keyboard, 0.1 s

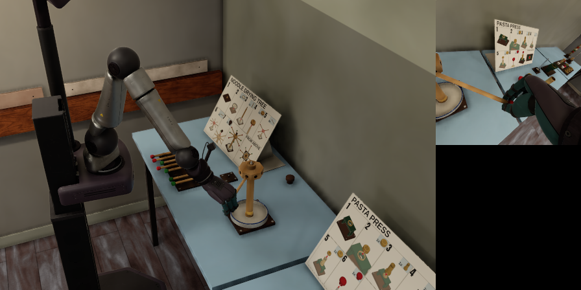R 27 1114 1317, 10 97 21, 88 1 -48, 6, tips 14 37 125, 21 56 126, 3 61 126, -11 51 118, -28 66 109. Base. Camera 2115, 0 55 83, 100 0 0

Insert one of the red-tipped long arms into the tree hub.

> d1 w2 x6
